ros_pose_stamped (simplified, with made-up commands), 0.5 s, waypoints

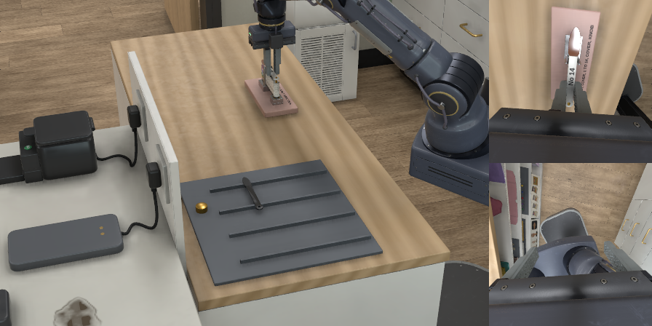R 251 -169 281, 0 0 -100, -31 -95 0, 110. L 566 205 96, 0 0 -100, -54 -84 0, 11. Base. Camera -666 1672 1000, 57 -63 -53, -75 -66 -2
right_pose: {position: {x: 0.2514, y: -0.1694, z: 0.2810}, orientation: {x: -0.988, y: 0.155, z: 0.002, w: 0.002}}
right_gripper: {position: 0.1100}
left_pose: {position: {x: 0.5657, y: 0.2048, z: 0.0959}, orientation: {x: 0.959, y: -0.284, z: -0.001, w: 0.002}}
left_gripper: {position: 0.0112}
base: {forward: 0.0000, left: 0.0000, turn_left: 0.000}

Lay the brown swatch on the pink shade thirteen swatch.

right_pose: {position: {x: 0.2515, y: -0.1698, z: 0.2808}, orientation: {x: -0.988, y: 0.155, z: 0.002, w: 0.001}}
left_pose: {position: {x: 0.5657, y: 0.2051, z: 0.0872}, orientation: {x: 0.959, y: -0.284, z: -0.001, w: 0.002}}
left_gripper: {position: 0.0266}
